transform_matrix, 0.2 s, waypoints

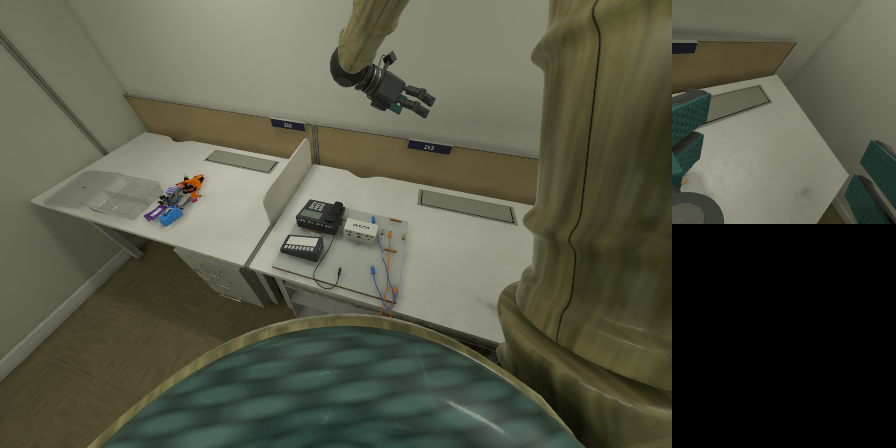R 759 -325 616, 5 -88 -48, -92 -22 32, 112. Camera 126 -13 898, 63 -8 -77, -13 -99 0
matrix: 0.384 -0.922 0.045 0.759 -0.429 -0.222 -0.876 -0.325 0.817 0.317 -0.481 0.616; gripper: 0.112

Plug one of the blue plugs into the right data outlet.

matrix: 0.422 -0.898 0.124 0.787 -0.390 -0.303 -0.870 -0.250 0.819 0.319 -0.478 0.617
